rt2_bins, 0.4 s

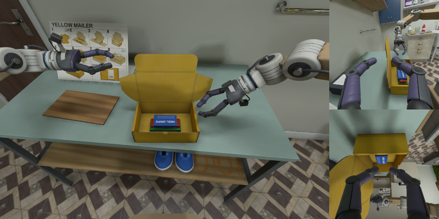R 472 -133 128, 1 72 -69, -100 5 4, 24, tips 0 -20 146, 0 20 146. L 558 187 269, 11 -99 -5, -99 -10 -9, 35, tips 0 27 146, 0 -25 146. Base. Head 0 47. Camera 107 0 519, 68 0 -74, 0 -100 0

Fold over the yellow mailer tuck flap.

0 129 132 127 124 121 135 207 128 128 128 128 128 128 129 122 126 119 139 126 182 128 128 128 128 128 128 128 128 128 128 128
